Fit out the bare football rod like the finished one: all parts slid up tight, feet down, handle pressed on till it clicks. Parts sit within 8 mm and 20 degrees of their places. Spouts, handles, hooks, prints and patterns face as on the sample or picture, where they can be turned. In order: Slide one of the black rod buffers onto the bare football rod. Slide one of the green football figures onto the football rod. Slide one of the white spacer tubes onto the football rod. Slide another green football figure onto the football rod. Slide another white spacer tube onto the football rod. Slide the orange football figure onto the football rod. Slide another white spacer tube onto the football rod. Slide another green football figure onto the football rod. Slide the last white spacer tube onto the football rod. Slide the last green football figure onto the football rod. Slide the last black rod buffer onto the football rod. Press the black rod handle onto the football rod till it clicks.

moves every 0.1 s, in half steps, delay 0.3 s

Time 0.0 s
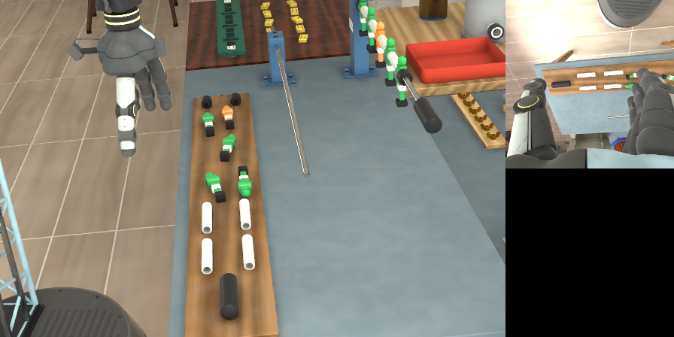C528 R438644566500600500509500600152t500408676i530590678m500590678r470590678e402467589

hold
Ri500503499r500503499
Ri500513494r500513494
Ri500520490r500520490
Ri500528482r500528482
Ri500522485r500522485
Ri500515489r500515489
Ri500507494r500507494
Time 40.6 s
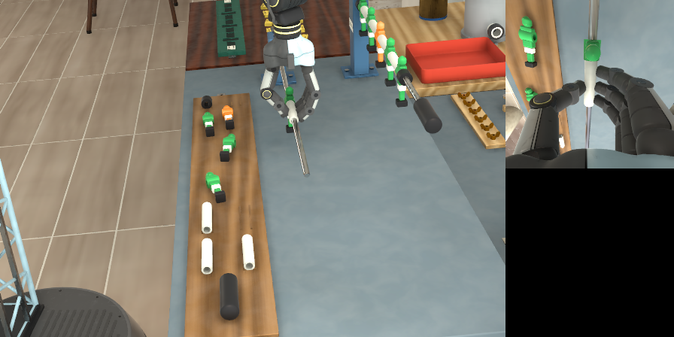C528 R509687666500600500600500505012t500482674i530517678m500518677r470518678e435564738

R493500627e447494550
R493500627e451494544
R493500627e451492542
R493500627e452496540
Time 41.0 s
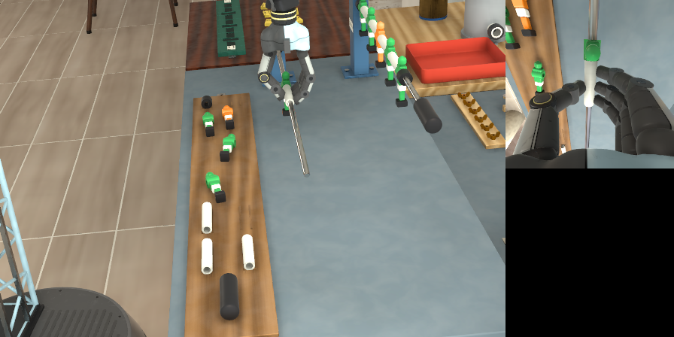C528 R508687691500600500600500505012t500482675i530517678m500518677r470518678e424562750

R492500625e457498533
R494500624e458500529
R495500622e461502525
R492500616e466504523
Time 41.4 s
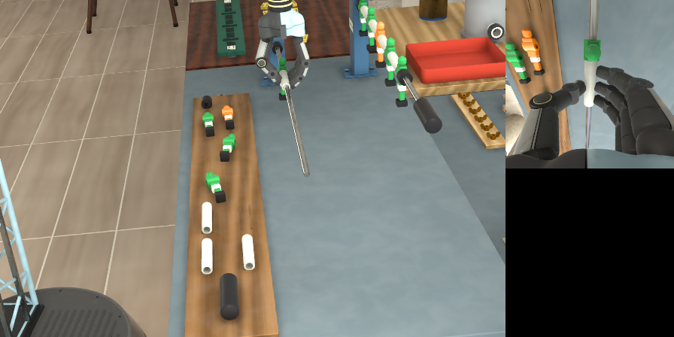C528 R506687716500600500600500504012t500482675i530517678m500518677r470518678e414562759

R494500600e473502518
R497500580e481502512
R497498555e488502507
R498498538t500536480r500475488
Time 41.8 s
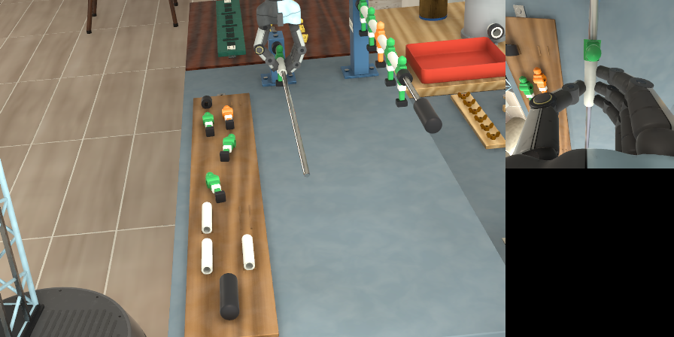C528 R505687740500600500600500505012t500482675i530517678m500518677r470518678e406562764

R499500522
R499500513
hold
hold
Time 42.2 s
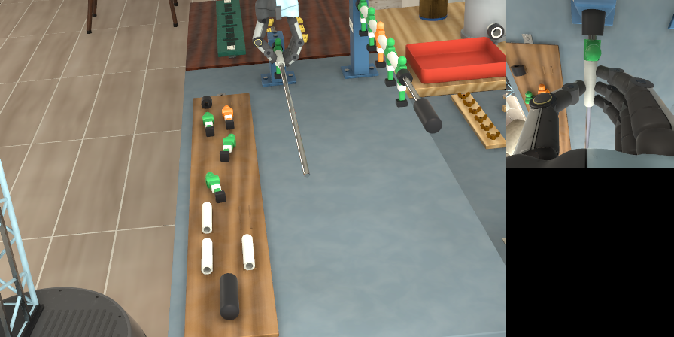C528 R504687752500600500600500505012t500482675i530517678m500518677r470518678e403563766

R500500506t500519492i500487495m500487495r500487495
Rt500501500i500499500m500499500r500499500
R500500504t500499500i500501500m500501500r500501500
R499500503
R500500500t500500499i500501499m500501499r500501499
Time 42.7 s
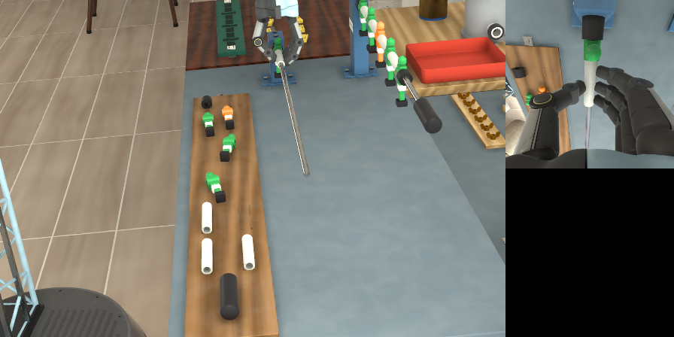C528 R504687752500600500600500505013t500482675i530517678m500518677r470518678e403563766

R501498497t500500499
R496488491t500496500i500505500m500504500r500504500
R490476480t500490500i500510500m500509500r500509500
R477460466t500489500m500509500r500509500
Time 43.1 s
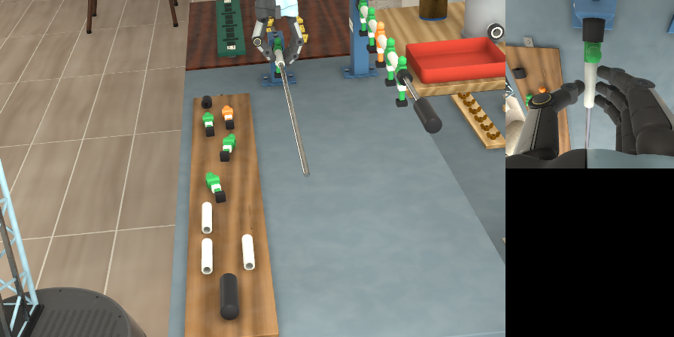C528 R504687753500600501600500505017t500479675i530520678m500520678r470520678e403563766

R465452452500498500500t500492500i500506500m500506500r500506500e474462520
R450462438498496501500t500497500i500502500e465466521
R437482427498496501500t500499501e469474519
R426512423e472486516
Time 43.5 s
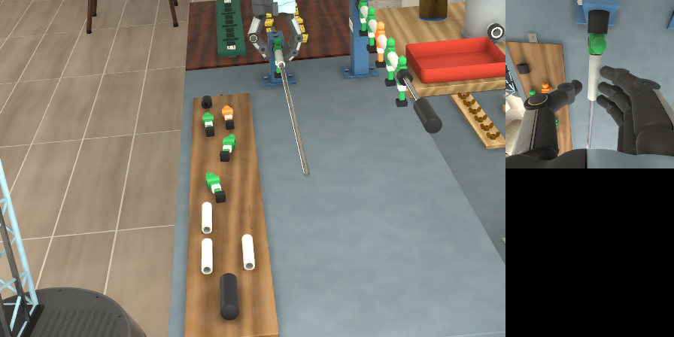C528 R502682749500600501600500505031t500472675i530527678m500527677r470527678e402558768

R418540417498498501500e475504513
R417548420498496501500e482516508
R415554421e483524507
R417560420499498503500e488536503
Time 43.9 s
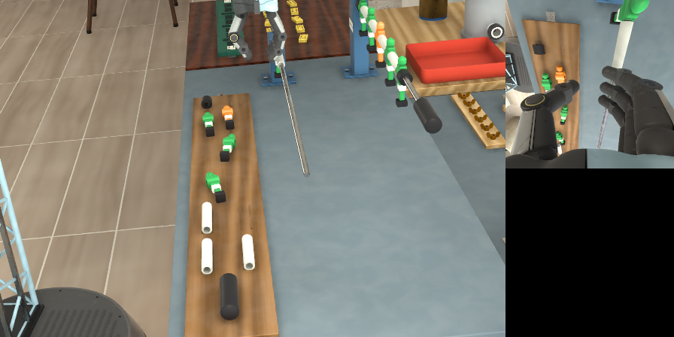C528 R489679734501600501600499507037t500469676i530529678m500529677r470529678e395553772

R419560421499498503500e491544499
R429558430
R438554441500498500500
R459538459500498500500
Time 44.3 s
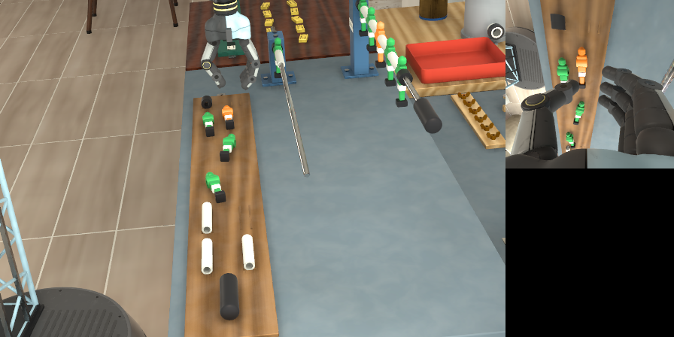C528 R471690718500600500600500509037t500469676i530529678m500529677r470529678e392557773

R473526472e498526496
R488512488
hold
hold
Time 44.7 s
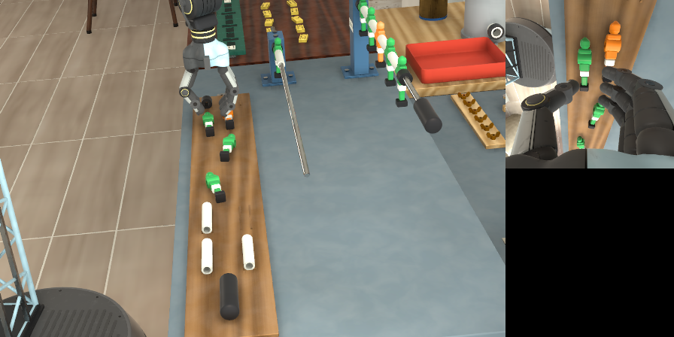C528 R458701705500600500599500511037t500469676i530529678m500529677r470529678e391565772

hold
hold
hold
hold
R498504501t500504500i500497500m500498500r500497500
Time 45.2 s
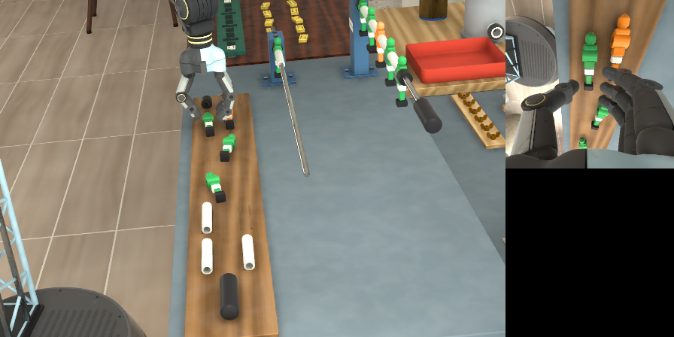C528 R457702704500600500599500511037t500469676i530529678m500529677r470529678e391567772

R496510500t500505500i500495500m500496500r500496500
R494520500
R496530500500498500500m500496500r500497500
R497536499t500507498i500497499m500498500r500497500
R497536499t500501500i500499500m500500501r500500501e515514489
R500526500t500503499i500499500m500500501r500499500e522494491
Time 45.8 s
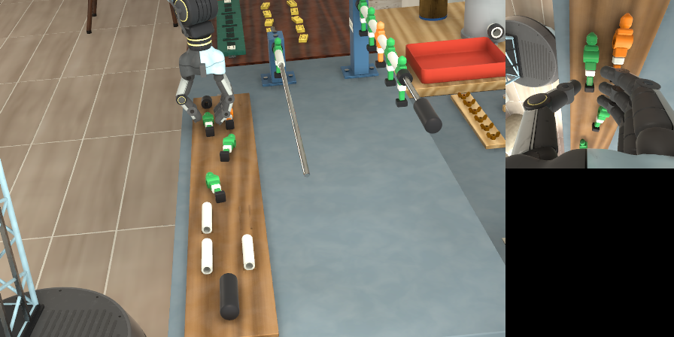C528 R456704704500600500599500511030t500473676i530526678m500526677r470526678e391568772

R500514500t500498501i500500501e521484493
Rm500499500e512486497
hold
hold
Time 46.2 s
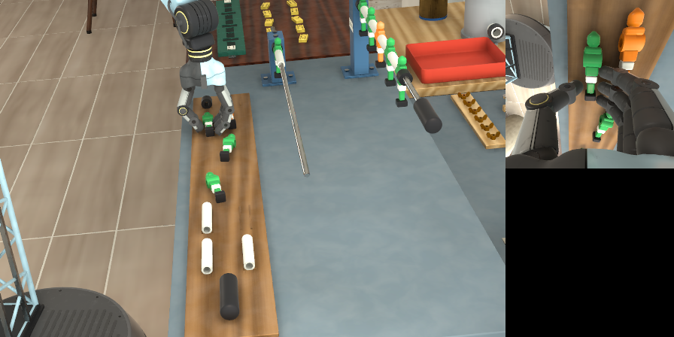C528 R456712704500600500599500512026t500476675i530524678m500525678r470525678e394570770

Rt500499500
Rt500501500i500498500m500498500r500499500
Rt500505500i500494500m500495500r500496500
R500504500m500495500
Rt500505500i500494500m500495500r500496500
Rt500505500i500494500m500495500r500496500
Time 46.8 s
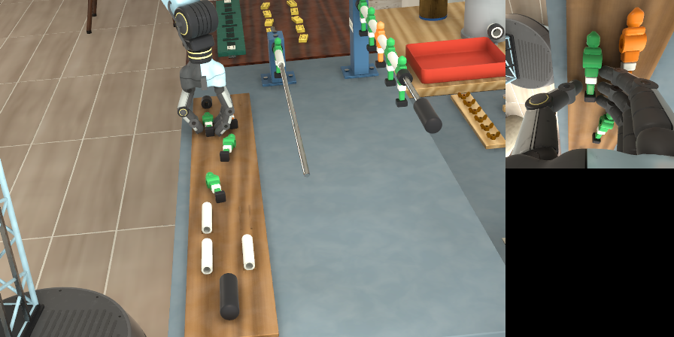C528 R456712704500600500599500512026t500475676i530524678m500524678r470524678e395569769

Rt500505500i500494500m500495500r500496500
Rt500501500i500494500m500495500r500496500
R500504500i500500499m500495500r500501500
Rt500500499m500495500r500501500
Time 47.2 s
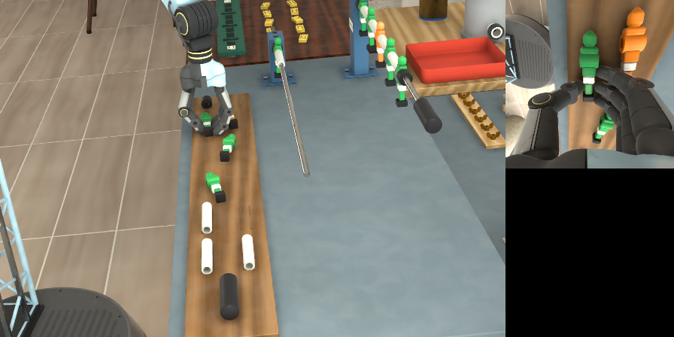C528 R456712704500600500599500511016t500479676i530518678m500518678r470520678e396569769

Rm500495500
Rt500509497i500493498m500496498r500495498
Rt500526488i500485495m500488494r500486495
R497502499t500539478i500478491m500480490r500478491
